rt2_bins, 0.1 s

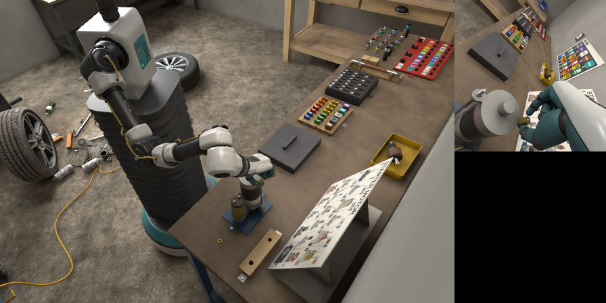R 577 -356 201, 21 0 -98, 53 84 12, 9, tips 15 30 124, 15 64 125, 6 44 74, -10 41 66, -22 39 60. Base. Camera 684 -927 970, -23 64 -73, 97 24 -10

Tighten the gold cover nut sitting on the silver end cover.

0 128 128 128 124 116 164 232 128 128 128 128 128 128 128 128 128 128 128 128 128 128 128 128 128 128
